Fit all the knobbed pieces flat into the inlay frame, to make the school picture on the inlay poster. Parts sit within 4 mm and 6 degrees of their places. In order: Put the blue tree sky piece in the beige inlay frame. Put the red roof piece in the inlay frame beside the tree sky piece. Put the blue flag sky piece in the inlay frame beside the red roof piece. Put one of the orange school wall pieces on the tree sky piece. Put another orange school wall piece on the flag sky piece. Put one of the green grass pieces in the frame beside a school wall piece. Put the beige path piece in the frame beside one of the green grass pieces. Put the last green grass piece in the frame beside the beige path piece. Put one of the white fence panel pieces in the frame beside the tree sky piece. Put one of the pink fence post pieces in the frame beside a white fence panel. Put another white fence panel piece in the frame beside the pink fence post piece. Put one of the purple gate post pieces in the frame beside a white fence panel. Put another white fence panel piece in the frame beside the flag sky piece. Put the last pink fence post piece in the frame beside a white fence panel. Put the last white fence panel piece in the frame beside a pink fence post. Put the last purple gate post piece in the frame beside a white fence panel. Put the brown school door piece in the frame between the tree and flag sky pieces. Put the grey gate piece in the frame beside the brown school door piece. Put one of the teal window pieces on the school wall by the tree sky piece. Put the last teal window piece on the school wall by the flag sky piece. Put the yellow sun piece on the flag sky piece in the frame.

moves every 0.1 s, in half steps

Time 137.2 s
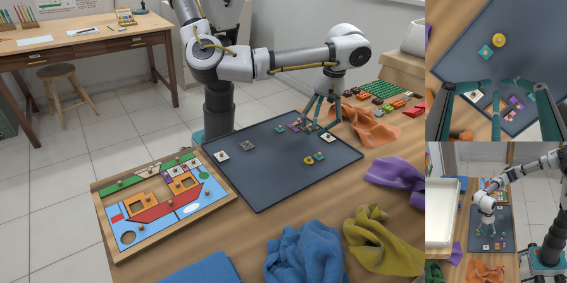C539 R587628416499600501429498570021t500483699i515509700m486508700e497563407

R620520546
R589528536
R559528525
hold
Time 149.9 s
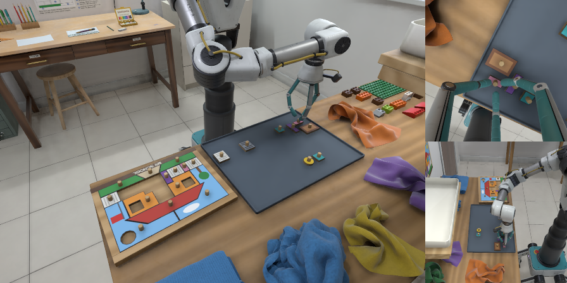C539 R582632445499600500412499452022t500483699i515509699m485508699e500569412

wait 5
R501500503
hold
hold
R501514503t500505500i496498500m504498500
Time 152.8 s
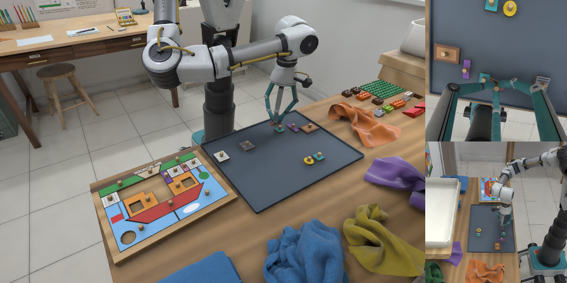C539 R553626427501600500401501484007t500491698i508505699m491506699e468563402

R376498426499536502500
R375498427499536502500t500511496i482491492m517489492
R376498426499538502500
R376496426499538502500
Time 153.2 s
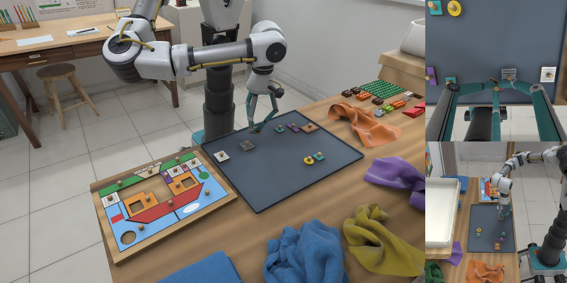C539 R534626415500600500400500504007t500491698i508505699m490505699e446558402

R376498426499536502500
R376496426500536500500
R376498426500536500500e375450542
R376496426500536500500e383448545
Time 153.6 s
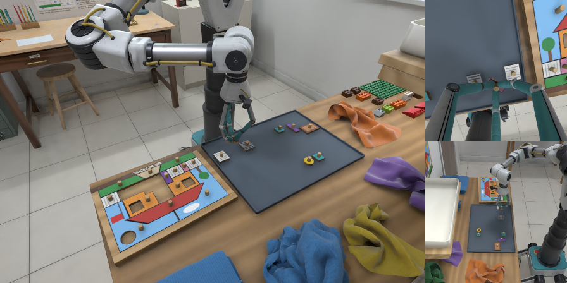C539 R514626402500600500403500524007t500491698i508505699m490505699e426551407

R376498426499536502500
R376496426499536502500
R376496426499538502500
R376496426498538499500
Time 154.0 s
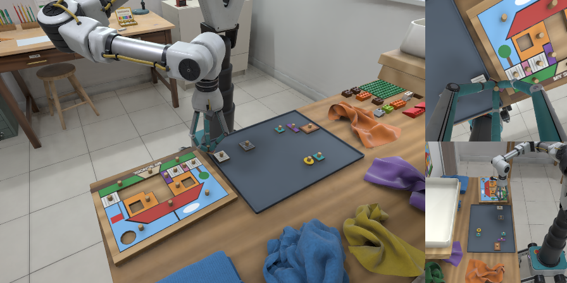C539 R495626390500600500409499542007t500491698i508505699m490505699e410542413

R376496426498538499500
R376496426498536499500
R376496426500536500500i483491493m518490492
R376496426500536500500
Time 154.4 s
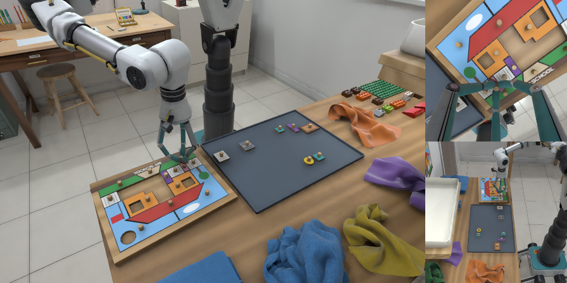C539 R475626379500600500420500560007t500491698i508505699m490505699e399531420

R374496425499536502500
R374498425497536501500
R376496426497536501500
R380498430498538499500
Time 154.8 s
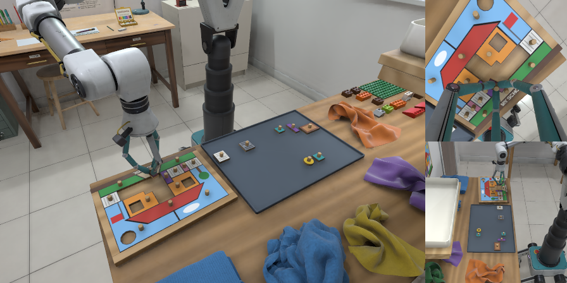C539 R456626366500600500433500574007t500491698i508505699m491505699e394524424

R391502435498536499500
R415512450497532501500
R441524466499524502500
R469528481499516502500
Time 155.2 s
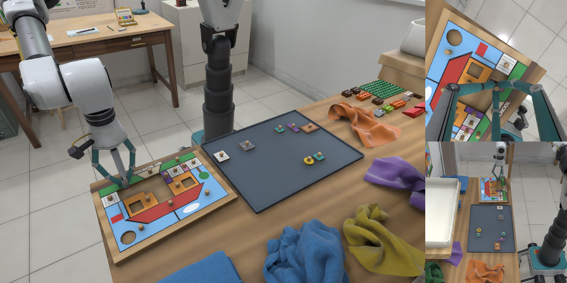C539 R441628357500600500447500585007t500491698i508505699m491505699e393522426

R485528493
R496518500m519490491
hold
R501502503
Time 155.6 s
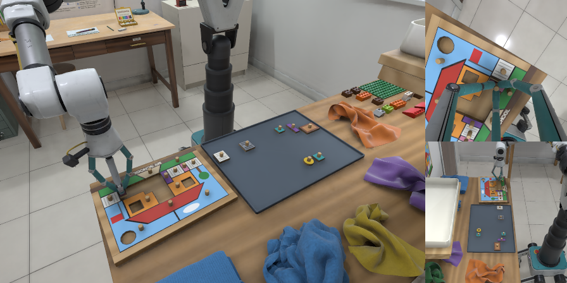C539 R439632356500600500450500587007t500491698i508505699m491505699e393523425

hold
hold
hold
hold
R499500502500498500500
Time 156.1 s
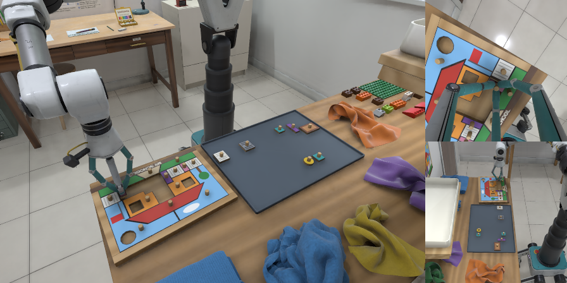C539 R439632356500600500450500587007t500491698i508505699m491505699e393524425

R499504502502496501500
R499506502
R501508503502496501500
R501508503
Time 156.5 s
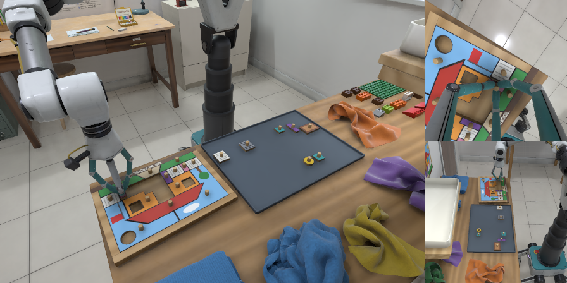C539 R439633356499600501449499586007t500491698i508505699m491505699e394525425

R501508503
R499508502500498500500
R497508501
hold
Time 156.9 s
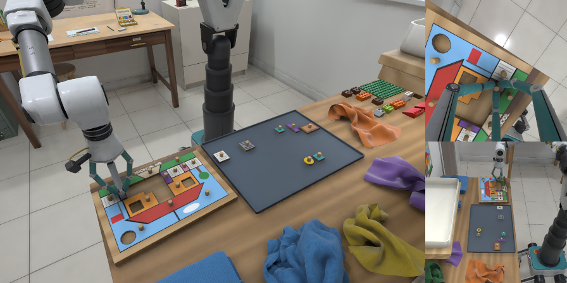C539 R438635356499600501448499585007t500491698i508505699m491505699e394526424

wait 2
Rt500508498i487494495m514492494
R501496503t500503499i495498498m505497498
R501494503t500499500i501500500m499500500
R501492503t500499500i501501500m499501500
R501480503t500498500i501501500m499501500
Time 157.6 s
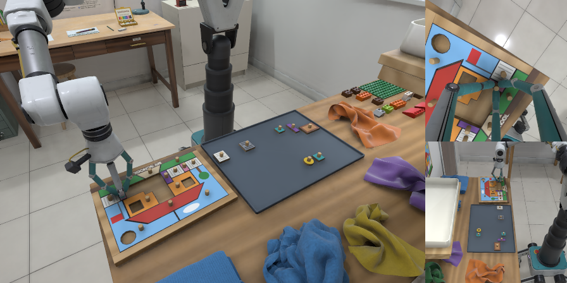C539 R438635356499600501448499585010t500490699i510506699m489506699e394526424

R503468503t500498500i502501500m499501500
R515456511t500497500i503502500m497502500
R532454521500504500500t500497500i503502500m498501500
R559462538500506500500t500497500i503501500m498501500
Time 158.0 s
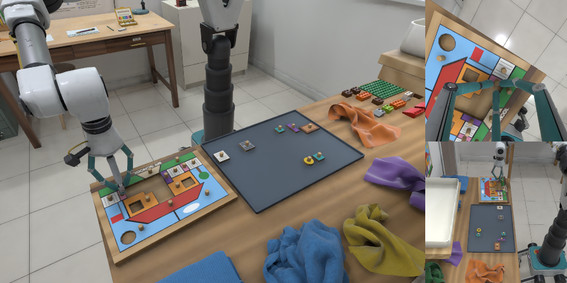C539 R440630357499600501448499585017t500486699i512508699m487508699e393523425

R584476552500508500500t500497500
R605486563500508500500m499501500
R618494569500508500500t500498501
R623496572500510500500
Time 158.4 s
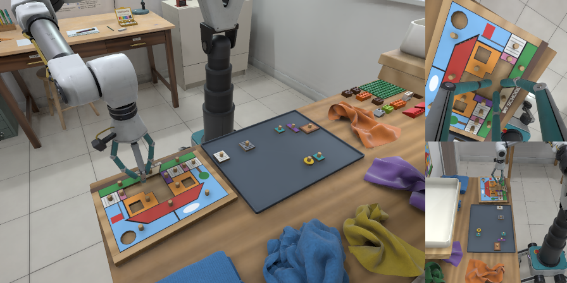C539 R454627365499600501452499588021t500483699i514508699m486509699e394525424

R624498574500510500500i501501500
R622496574500510500500e532542473
R622496574498510499500
R622496574498510499500
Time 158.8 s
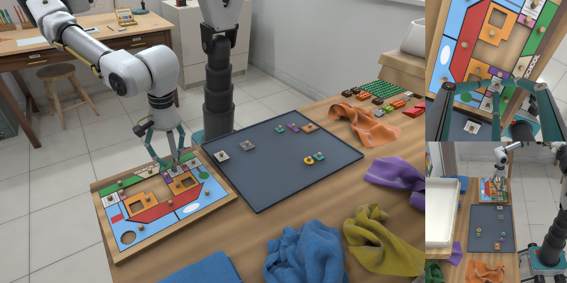C539 R473627376499600500457500590022t500482700i515509699m485509699e399532420

R622498575500510500500
R622498574500508500500
R622500574501508498500
R615508570501510498500
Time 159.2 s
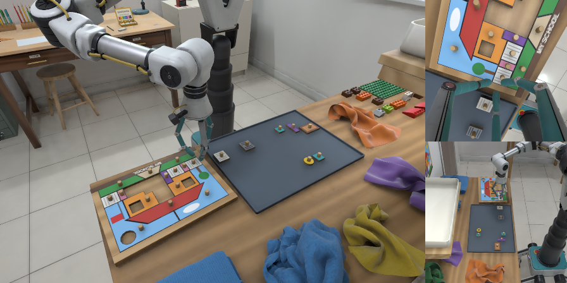C539 R492627387500600500461500592022t500482700i515509699m485509699e409542414

R605520563500510500500
R579526549500508500500
R553528533
R528518520
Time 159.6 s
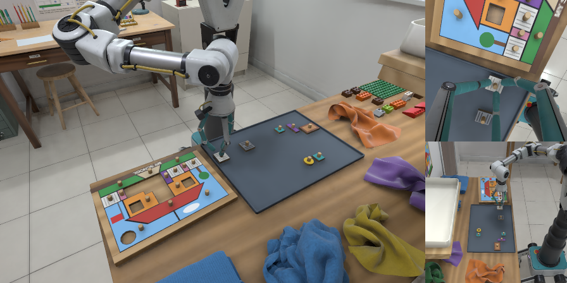C539 R506631396500600500465500594022t500482700i515509699m485509699e419551411

hold
hold
R501500503
hold
hold
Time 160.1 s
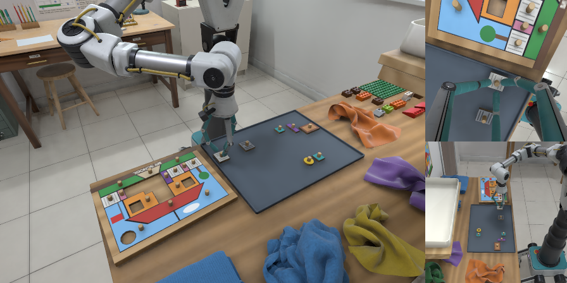C539 R508633397500600500466500594022t500482700i515509699m485509699e420552410

R499512502t500506500i497498501m503498501
R501524503
R501526503t500506500i496498500m504498500
R501520503t500504500i495497500m505497500
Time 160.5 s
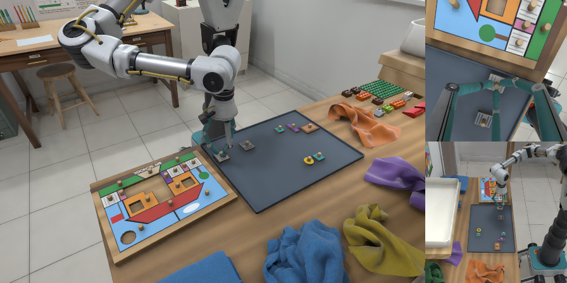C539 R508636397500600500466500594014t500488700i512507700m488507700e421553411

Rt500503499i495497498m505497498
Rt500508497i490494496m510494496
Rt500513495i484490493m516491493
R501496503t500514494i482490492m518490492
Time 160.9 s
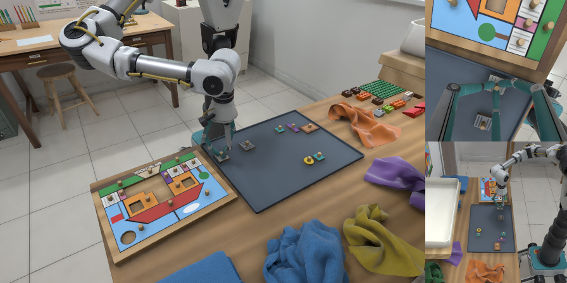C539 R508637397500600500466500594007t500491699i510505699m491505699e421554411

R501488503i482490492m518490492
R501476503
R501460503m518490492
R499448502500498500500t500512496i482489492
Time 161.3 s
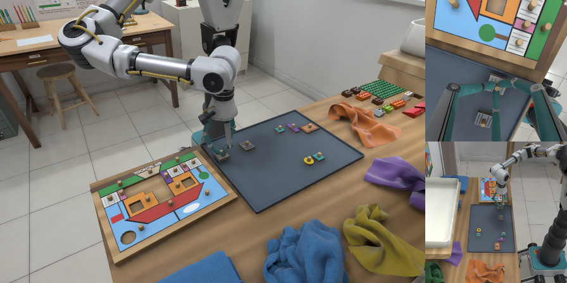C539 R508634397500600500466500594006t500492698i509506699m491505699e420553411

R489444495500484500500
R472448485500468500500
R444462468500448500500
R418478454500432500500
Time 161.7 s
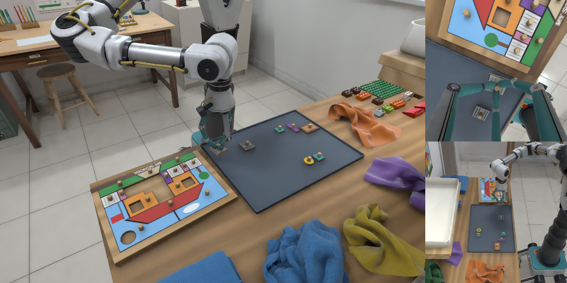C539 R504627395500600500453500588007t500492698i509505699m491505699e417548411

R395490441500422500500
R382496435500418500500i481490492m519490492
R375496432500416500500
R374496429498416499500
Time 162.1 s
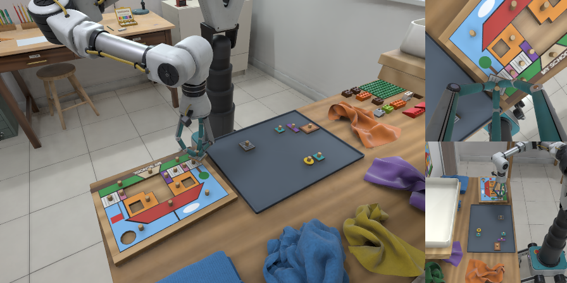C539 R487626385500600501421500561006t500492698i509505699m491505699e405537416

R374496429498416499500
R374496429498416499500
R374496429498416499500
R376496430497416501500
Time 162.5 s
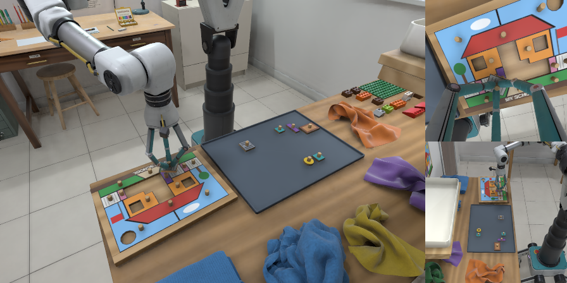C539 R467626373500600500402500521006t500492698i509505699m491505699e397527421

R381498433497416501500
R390502439499418502500
R412512451499428502500
R438524467500442500500
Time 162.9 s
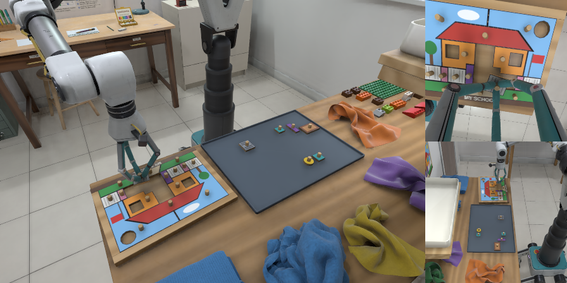C539 R450627363500600500403500477006t500492698i509505699m491505699e393522425

R466528482498462499500
R485528493
R496518500t500512496i480491492
hold
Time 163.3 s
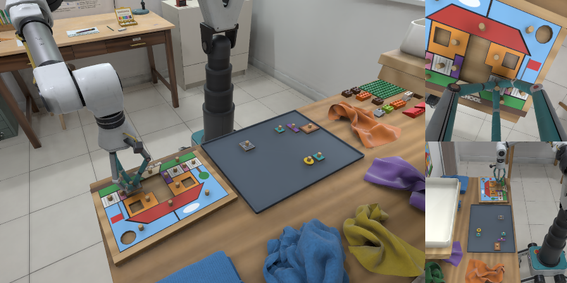C539 R445631360500600500408500462006t500492698i509506699m491505699e393523425

R501502503
hold
hold
hold
R501496503501500503500
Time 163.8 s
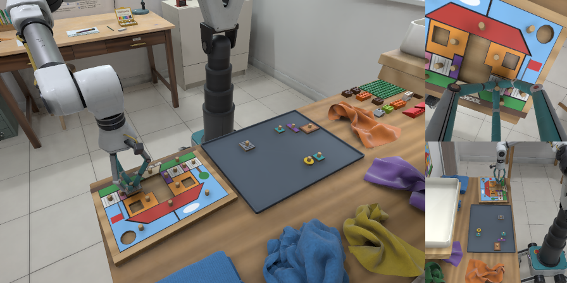C539 R445632360500600500408500462006t500492698i509506699m491505699e393523425

R503500503500496504500
R506502505498494508500
R506506507
R504506506t500511496m520491491
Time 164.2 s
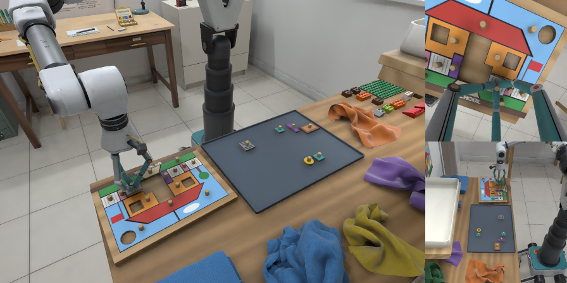C539 R446633361497600499409497460006t500492698i509506699m491505699e394525424

R500508504
R501510503
R499510502
R497508501
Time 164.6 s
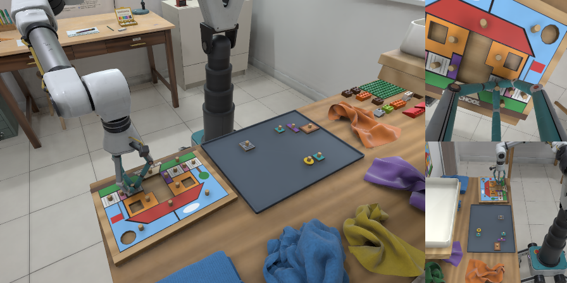C539 R446634361497600499409497459006t500492698i509506699m491505699e395526424

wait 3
R501498503
hold
hold
R501496503t500505498i490495496m510495496
Rt500501500i500500501m500500501
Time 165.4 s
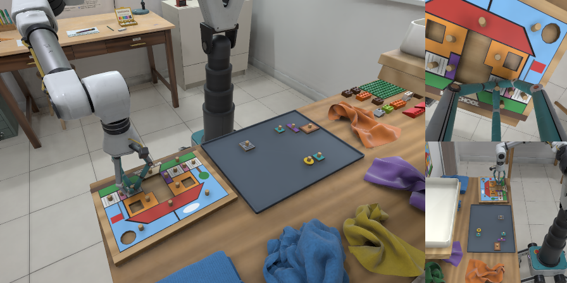C539 R445635361497600499409497459007t500492698i510506699m491505699e395526424

R501494503t500499500i501500500m499500500
R501492503t500498500i501501500m499501500
R501482503i501501499m499501499
R505468504t500497500i502501500m498501500
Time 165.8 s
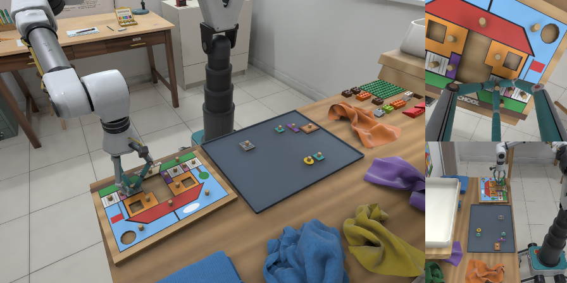C539 R445634361497600499409497459012t500490699i511507699m489507699e394525424

R517456512t500494500i504502500m496502500
R534452522
R564462538t500496501i502501500
R590476552
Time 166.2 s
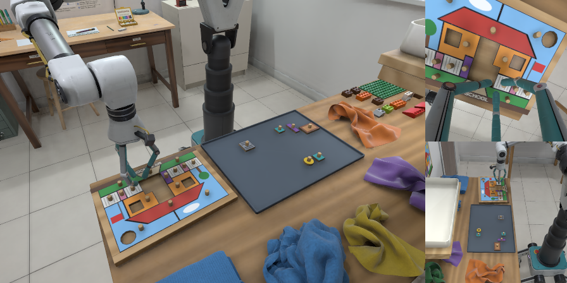C539 R451628364497600499409497459021t500483699i515509699m485509699e394523424

R610490563
R620494570
R622496574501500498500e536540470
R624496574
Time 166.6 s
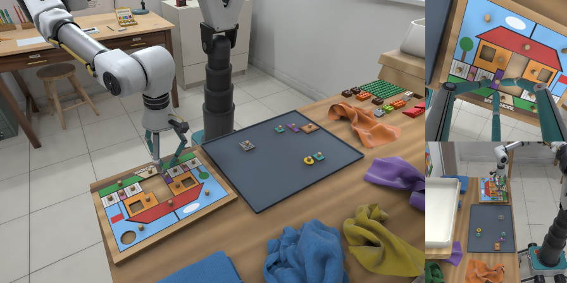C539 R469627375497600499409497459022t500483700i515509699m485509699e398529421

R626496575
R626498575
R626498575
R624498574
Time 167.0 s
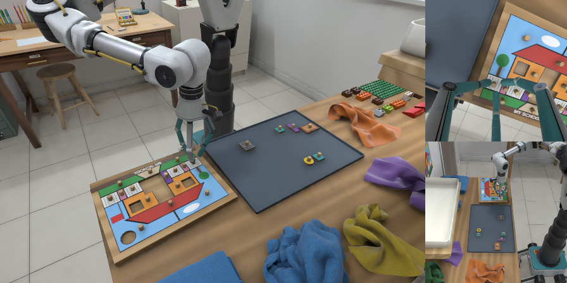C539 R489627386497600499409497459022t500483700i515509699m485509699e406538415

R624496574
R624496574
R624496574501500498500
R624498574
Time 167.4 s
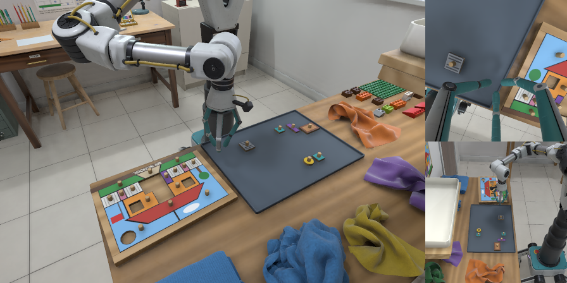C539 R508627397498600500409498459022t500483700i515509699m485509699e420548409

R624498574
R626498575
R626496575
R626496575
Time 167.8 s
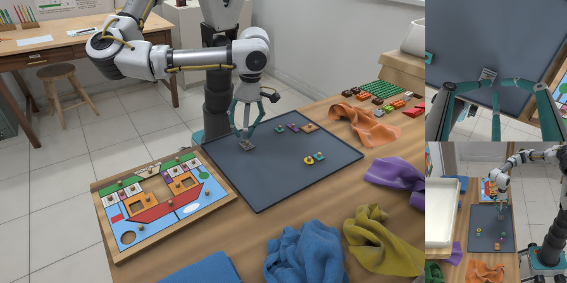C539 R528627408498600500409498459022t500483700i515509699m485509699e438558405

R624496574499500497500
R624498574
R624498574
R624498574
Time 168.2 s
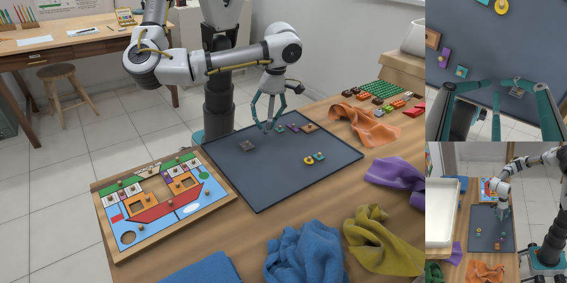C539 R547627420499600500409499459022t500483700i515509699m485509699e459565403

R624498574
R622500574
R617510571501500498500
R605520563
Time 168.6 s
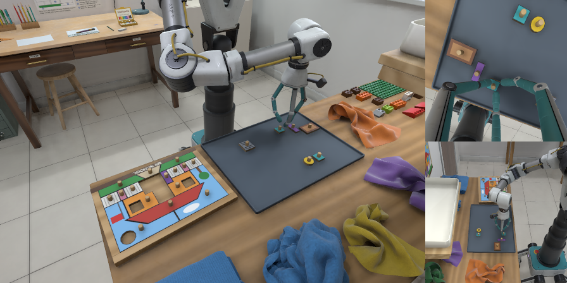C539 R566628431499600500409499459022t500483700i515509699m485509699e480568406

R579526549
R553528533499500497500
R527520519
hold
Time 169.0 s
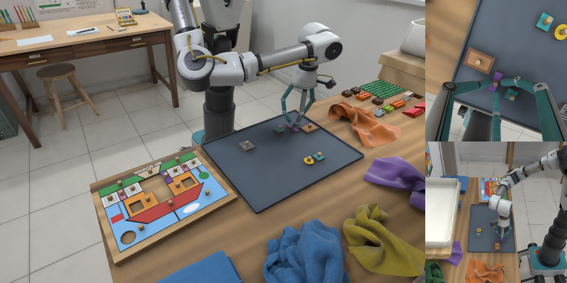C539 R575632436500600500409500459022t500483700i515509699m485509699e490571410

hold
R501500503
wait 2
R501512503t500505500i496497500m504498500
R501524503
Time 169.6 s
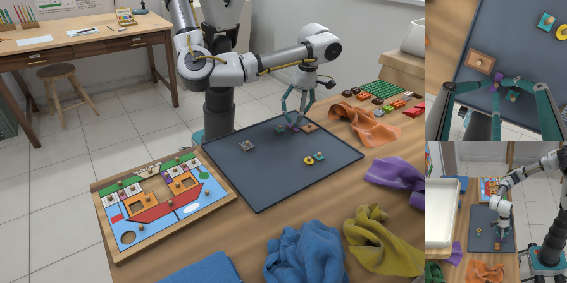C539 R575633436500600500409500459020t500484700i514508699m486508699e490571410

R501526503t500505500i496497500m504498500
R501520503t500504500i496498500m504497500
Rt500504498i495497498m505497498
Rt500509496i488494495m511493495
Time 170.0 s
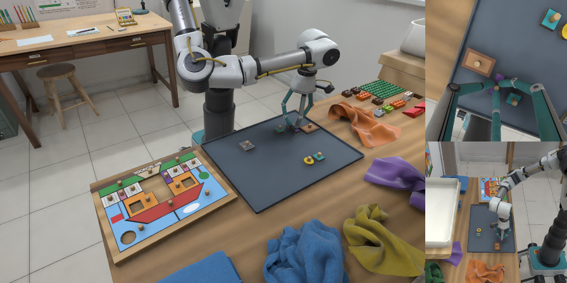C539 R575637436500600500409500459009t500490699i510506700m490506700e490572411

Rt500514494i482490492m518490492
R499498502t500514495i482490492m518490492
R499488502
R499476502
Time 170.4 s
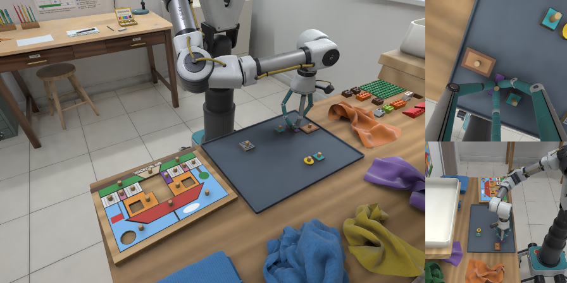C539 R575637436500600500409500459007t500492698i509505699m491505699e490572411

R499460502t500512496
R495448498
R475446487e481466469
R452450471e455458460
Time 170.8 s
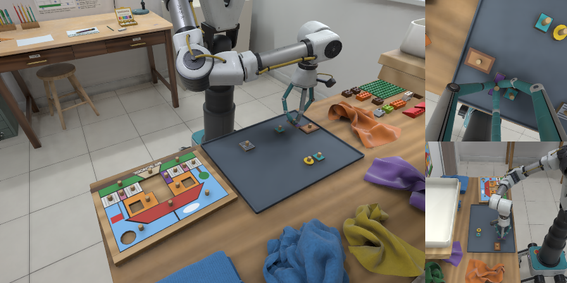C539 R574630435500600500409500459007t500492698i509505699m491505699e489569409

R420464454
R393478440
R378490431502498501500
R369496425
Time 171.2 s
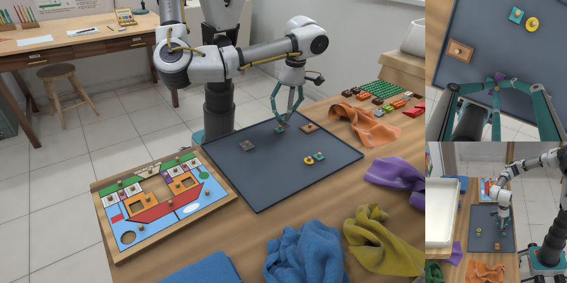C539 R560626427501600500409500459007t500492698i509505699m491505699e474564402

R368498424
R368498424499498502500
R368496424
R368496424
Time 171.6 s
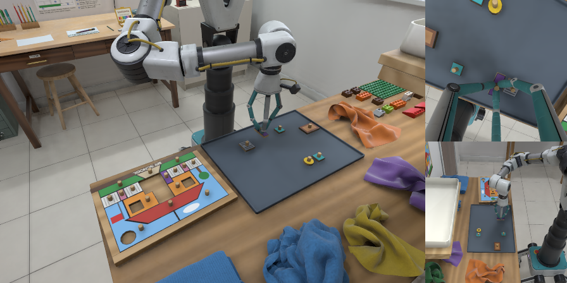C539 R539626414500600500409500458007t500492698i509505699m491505699e451558401

R368496424
R368498424
R368496424e368452539
R368498424499498502500
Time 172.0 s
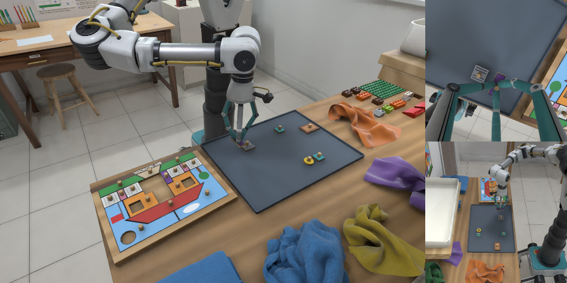C539 R518626402500600500409500458007t500492698i509505699m491505699e429550404

R368498424
R366496423
R368496424
R366496423500498500500i481491492m519491492
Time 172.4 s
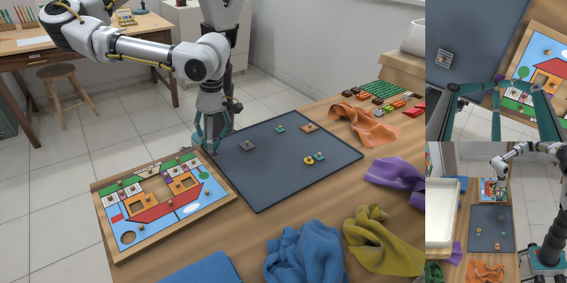C539 R497626390500600500410500457007t500492698i509505699m491505699e412541411

R368496424
R368496422
R368496422
R368498424
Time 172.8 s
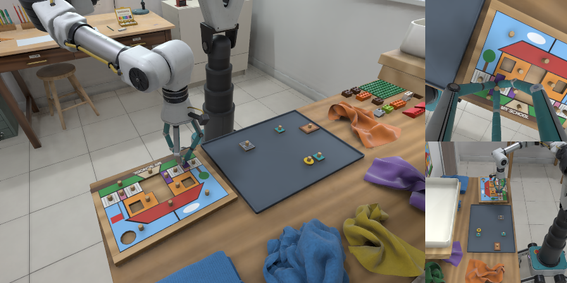C539 R477626377500600501410500456007t500492698i509505699m491506699e401531418

R373498427
R381502433497498501500
R408512447
R437524465
